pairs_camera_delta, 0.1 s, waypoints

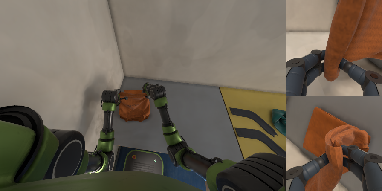R 24 -12 813, -11 29 95, 51 84 -19, 5, tips 0 -10 142, 12 12 145, -12 11 145. L -198 -16 816, -4 -39 92, 3 92 39, 2, tips 0 9 142, 12 -11 145, -12 -9 144. Base. Head 8 56. Camera 951, 0 -56 -83

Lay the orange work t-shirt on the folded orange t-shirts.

R: position x=+0 y=-8 z=+32 rotation rx=+0.0 ry=+0.1 rz=-0.1 grip=-5 thumb thumb_x=+0 thumb_y=+24 thumb_z=-14 index index_x=+0 index_y=-20 index_z=-10 middle middle_x=+0 middle_y=-20 middle_z=-10 | L: position x=+0 y=-9 z=+33 rotation rx=-0.5 ry=+2.3 rz=-1.5 grip=-1 thumb thumb_x=+0 thumb_y=-23 thumb_z=-14 index index_x=+0 index_y=+20 index_z=-9 middle middle_x=+0 middle_y=+18 middle_z=-9 | base forward=+0 left=+0 turn_left=+0.0 | head pan=+0.2 tilt=+0.0
